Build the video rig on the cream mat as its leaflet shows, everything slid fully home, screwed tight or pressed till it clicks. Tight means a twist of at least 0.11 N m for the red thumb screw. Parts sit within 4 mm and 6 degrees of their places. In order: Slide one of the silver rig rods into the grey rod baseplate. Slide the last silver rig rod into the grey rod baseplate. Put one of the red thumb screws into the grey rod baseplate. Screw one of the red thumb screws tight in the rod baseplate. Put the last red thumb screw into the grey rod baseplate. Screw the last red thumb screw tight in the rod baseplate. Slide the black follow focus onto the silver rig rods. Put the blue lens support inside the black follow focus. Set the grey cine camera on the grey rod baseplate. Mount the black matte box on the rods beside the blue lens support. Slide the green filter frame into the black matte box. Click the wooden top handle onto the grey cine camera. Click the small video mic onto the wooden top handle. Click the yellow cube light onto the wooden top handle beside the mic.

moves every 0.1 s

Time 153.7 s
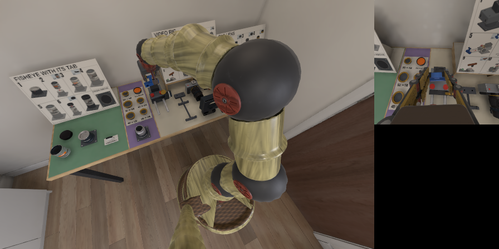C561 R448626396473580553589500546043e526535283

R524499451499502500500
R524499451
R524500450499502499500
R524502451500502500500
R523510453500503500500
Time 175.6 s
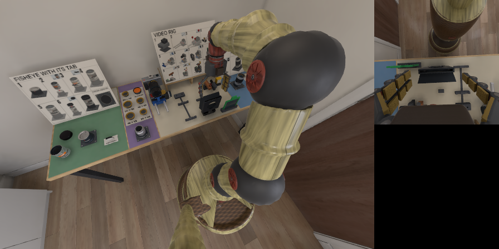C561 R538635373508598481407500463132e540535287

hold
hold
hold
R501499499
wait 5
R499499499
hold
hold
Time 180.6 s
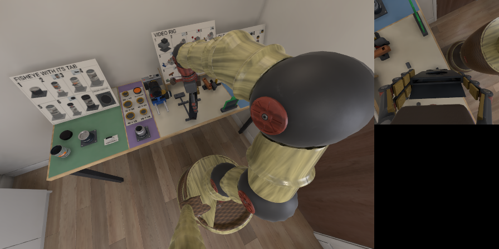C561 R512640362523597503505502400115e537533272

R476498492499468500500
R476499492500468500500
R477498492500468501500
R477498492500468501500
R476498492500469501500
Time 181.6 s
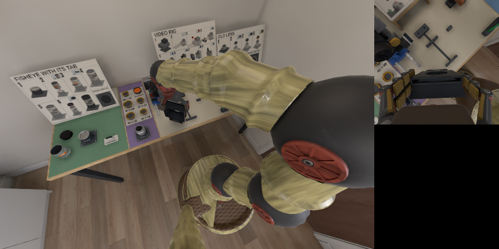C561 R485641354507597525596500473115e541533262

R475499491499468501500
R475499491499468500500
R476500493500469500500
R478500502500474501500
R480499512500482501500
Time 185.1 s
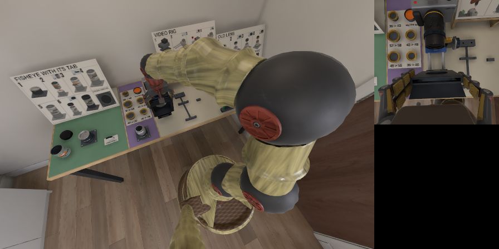C561 R463641365490597523593501538115e532533274

R491498522
R491498523
R492498523
R492497522
R493497519
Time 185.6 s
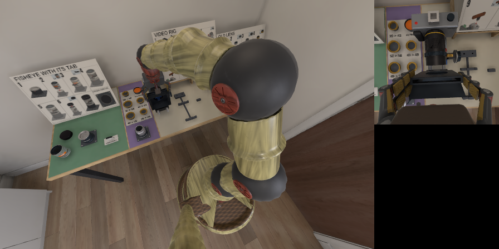C561 R458641377490597523593500538115e525535283

R495498515
R497498510
R498498507
hold
hold
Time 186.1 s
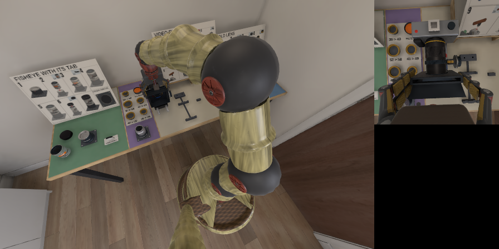C561 R456641381491597521593500538115e522537288

hold
hold
R501499500502499501516
hold
hold
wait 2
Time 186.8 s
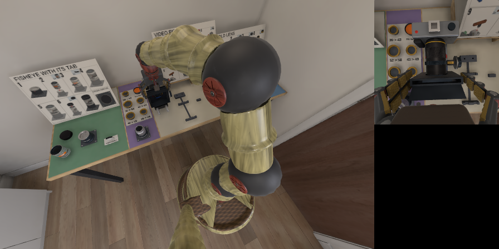C561 R456641381490597523592500538130e522537287

hold
hold
hold
R502487497
R503475494
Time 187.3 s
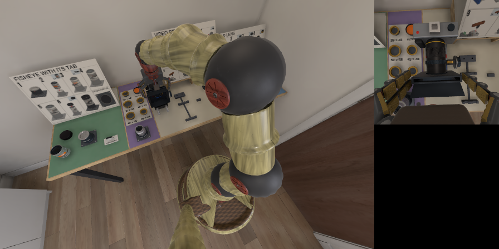C561 R457640381490597523592500538131e523536286

R504467492
R507467491500500500460
R518471492501500500460
R532479493502501501460
R544489494503501501500
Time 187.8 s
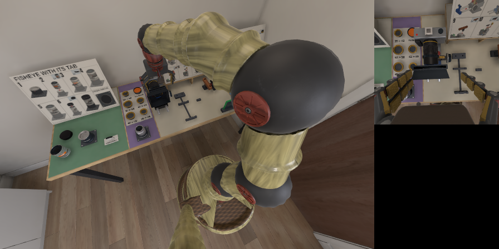C561 R467624377489596526592501538123e531532277

R552498495504500501460
R554502496504500501460
R554502496504500501460
R553502496504500501460
R554502496504500501460
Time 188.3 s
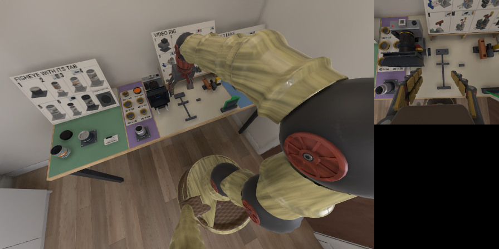C561 R495626375485593533592501539078e542531261

R554502496504501501500
R554502495504501501500
R554502496504500500500
R555502496504500500500
R555502496504501501500
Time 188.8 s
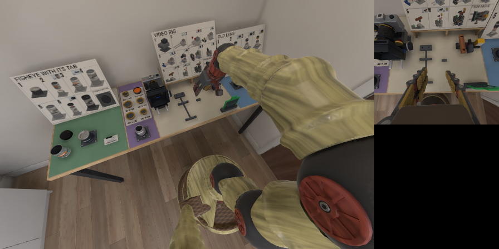C561 R524627373482590540592501539052e543533247

R554502496505501501500
R554503496504500500500
R554503496504500500500
R555503496504501500500
R555503496504501501500
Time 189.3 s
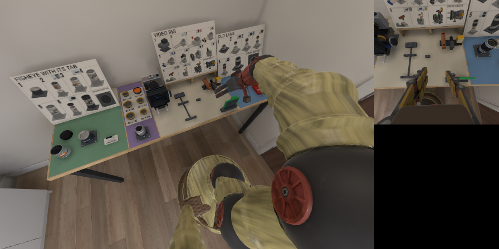C561 R553629371480586548592500539052e536535245

R554502496504501501500
R501499499500500500500
hold
R486497500
hold
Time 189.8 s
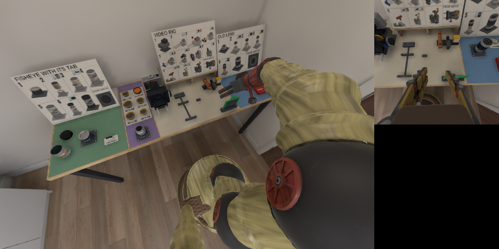C561 R556629371479585548592500539052e536535246

hold
R503499500
R511498501497500499500
R522498503494500497500
R534498506492500496500
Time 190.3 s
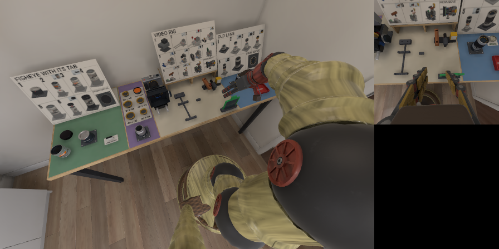C561 R563629372482588543592500539052e537534250

R540498507491501496500
R536502507491501496500
R527507506493500496500
R513511506496500497500
R502511504
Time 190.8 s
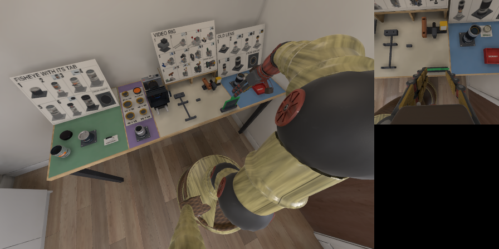C561 R576633375487594532592500539052e542533264

R498506501
hold
hold
R500499499
hold
hold
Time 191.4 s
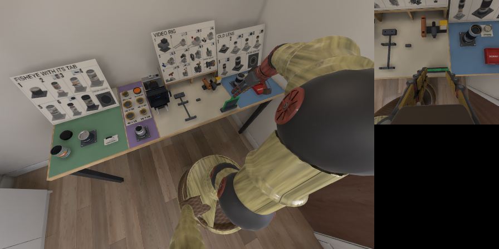C561 R576634376487594532592499538052e543533265

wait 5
R499499499
R498499499
hold
hold
hold
R499507501
R498516504
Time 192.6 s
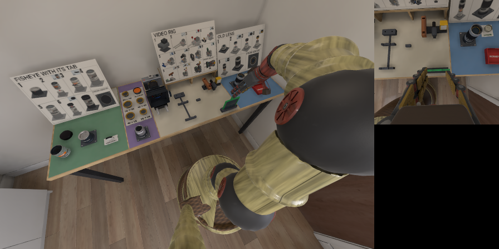C561 R575636376487594532592499539052e543533266

R497522506
R497521507
R497517505
R498512503
R499506501
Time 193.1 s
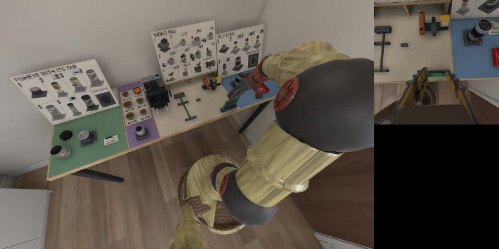C561 R574646380487594532592499538052e546535272

hold
hold
R499498499500500500460
R499498499500500500460
R500498499500500500460
hold
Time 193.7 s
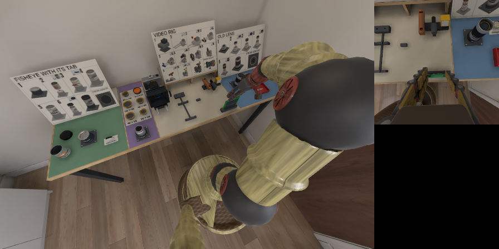C561 R574647380487594532592499538047e546535272

R500499499500500500460
R500499499501500500460
hold
R500499498500500500500
hold
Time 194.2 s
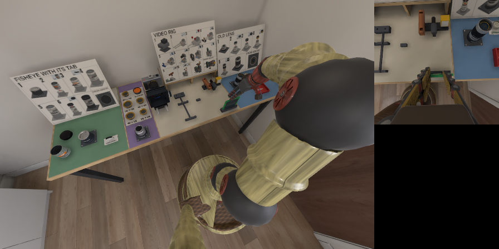C561 R574647380487594532592499538035e546535272

R499499499
hold
hold
R500489499
R500480499
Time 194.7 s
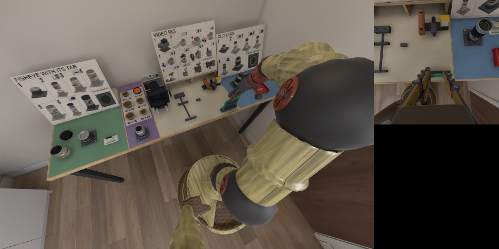C561 R574646380487594532592499539035e546534271

R498472499
R495470498
R487466499
R479462500
R471460499
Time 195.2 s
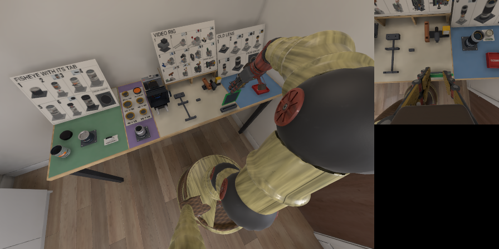C561 R569629380488594532592499538035e542532264

R467459499
R466459499
R466460499
R466460499
R465461499
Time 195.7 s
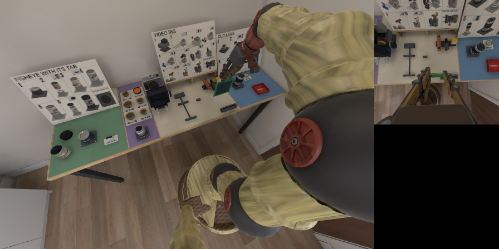C561 R550608380488594532592499538035e540531255

R462464499
R459470499
R454480500501500501500
R450489500
R449494499
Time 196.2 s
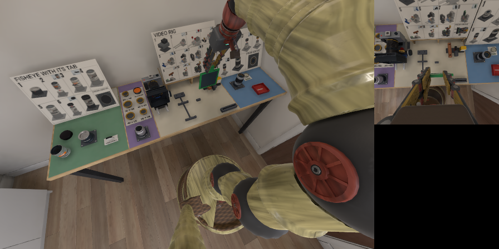C561 R527595380488594533593498538035e542530253

R449497499500499502500
R449499499
R449500499
R449499499
R449499500
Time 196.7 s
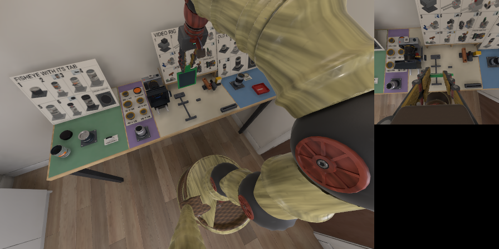C561 R501594379487594533592499538035e543530258

R449500500
R449500500
R449501499
R450501499
R454500499
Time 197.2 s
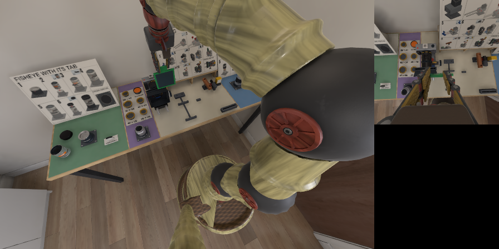C561 R470595379487594533592499538035e537530269

R461500500
R474504500
R486506500501500501500
R496504499
hold
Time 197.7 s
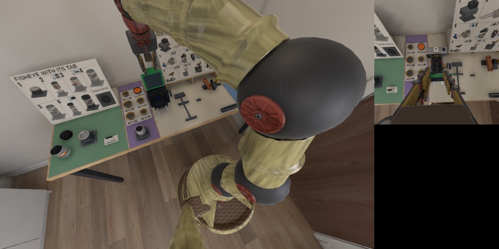C561 R457597379486593534592500538035e532531274

R502498499
hold
hold
hold
hold
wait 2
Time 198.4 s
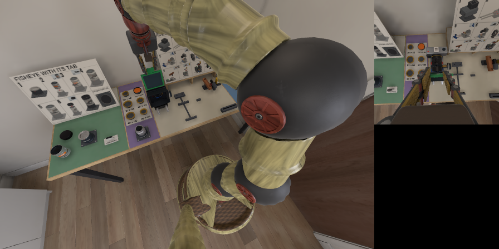C561 R457598379486593534592500538035e532531274

hold
hold
R503498500
hold
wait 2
R501503499501500501500
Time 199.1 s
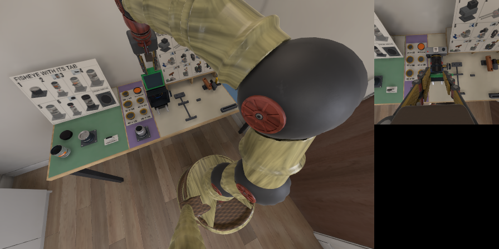C561 R457597379486593534592500538035e532531274

R501507499
R502508499
R502506500500499501500
hold
R501499499
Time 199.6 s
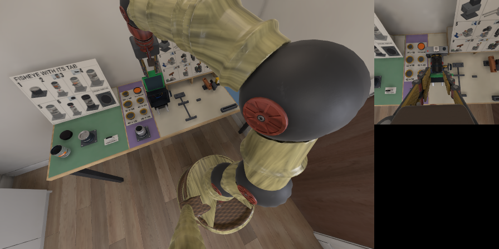C561 R457602380484593534592501539035e532531273

hold
hold
R502508499
R502518500
R501524500
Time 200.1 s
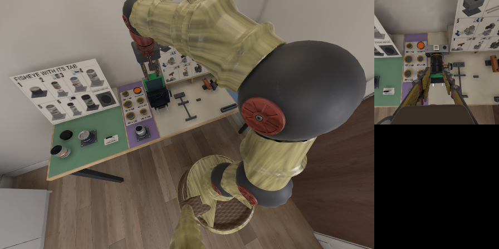C561 R457607380484593534592501539035e532531274

R501525500
R501527500
R501526499
R501524499
R501520500
